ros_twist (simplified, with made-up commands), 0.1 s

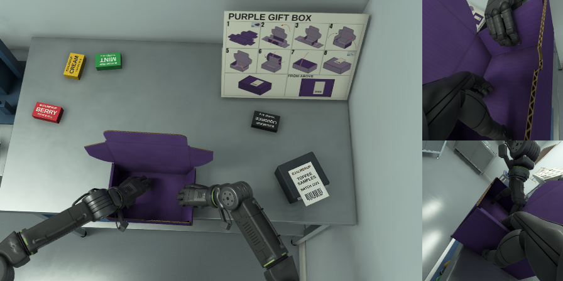R 588 -116 876, 2 17 -99, 11 98 17, 20, tips 13 28 104, 17 60 105, 4 62 105, -10 63 102, -23 63 92. L 607 42 864, 1 -1 -100, -74 68 -2, 70, tips 12 2 104, 17 -81 105, 3 -81 105, -11 -81 102, -23 -80 90. Base. Camera 325 -182 2160, 34 1 -94, 5 -100 1

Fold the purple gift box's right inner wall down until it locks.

right_twist: {linear: {x: 0.000, y: -0.003, z: 0.002}, angular: {x: 0.22, y: -0.05, z: 0.02}}
right_gripper: {position: 0.006}
right_thumb: {thumb_x: 0.000, thumb_y: 0.000, thumb_z: 0.000}
right_index: {index_x: 0.000, index_y: 0.000, index_z: 0.000}
right_middle: {middle_x: 0.000, middle_y: 0.000, middle_z: 0.000}
right_ring: {ring_x: 0.000, ring_y: 0.000, ring_z: 0.000}
right_little: {little_x: 0.000, little_y: 0.000, little_z: 0.000}
left_twist: {linear: {x: 0.000, y: 0.000, z: 0.000}, angular: {x: 0.00, y: 0.00, z: 0.00}}
left_gripper: {position: 0.067}
left_thumb: {thumb_x: 0.000, thumb_y: 0.000, thumb_z: 0.000}
left_index: {index_x: 0.000, index_y: 0.000, index_z: 0.000}
left_middle: {middle_x: 0.000, middle_y: 0.000, middle_z: 0.000}
left_ring: {ring_x: 0.000, ring_y: 0.000, ring_z: 0.000}
left_little: {little_x: 0.000, little_y: 0.000, little_z: 0.000}
cmd_vel: {linear: {x: 0.000, y: 0.000}, angular: {z: 0.00}}
